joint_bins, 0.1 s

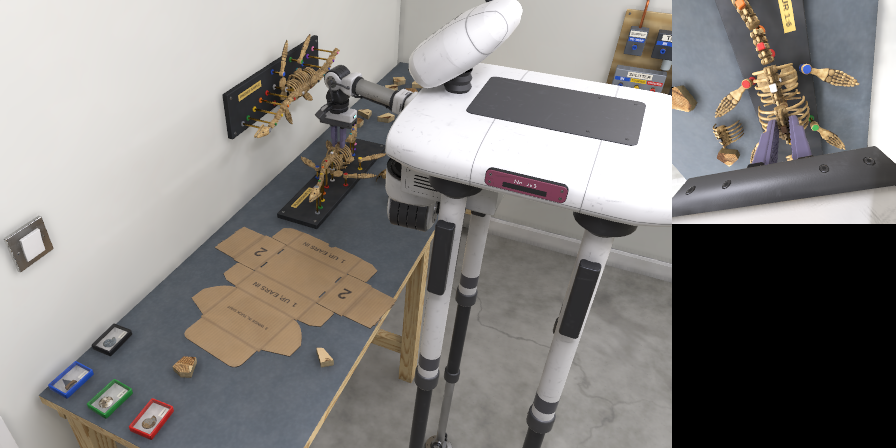R joints 85 95 -85 78 -87 96 -97, 657 -431 133, 0 -1 -100, 100 1 0, 16. Torso joints 665. Base. Camera -120 1069 1062, 37 -71 -60, -89 -46 -1

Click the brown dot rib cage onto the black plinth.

128 128 127 128 128 127 128 0 128 128 128 128
